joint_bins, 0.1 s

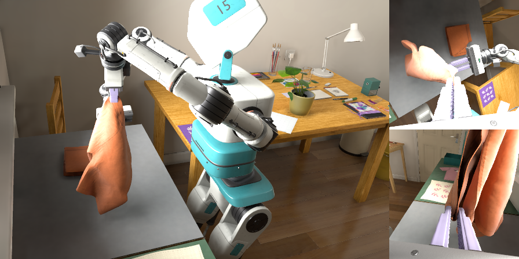R joints -58 132 38 111 16 36 -112, 425 -39 1015, 1 92 -39, 100 -1 0, 14. L joints 128 24 -97 66 143 -93 40, 464 37 1241, -9 -49 -86, -16 -85 50, 3. Torso joints 344. Base. Camera 670 1104 1739, -36 -80 -49, -92 37 8

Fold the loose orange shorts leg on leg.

128 128 128 128 128 128 128 22 128 128 128 128 128 128 128 0 128 128 128 128
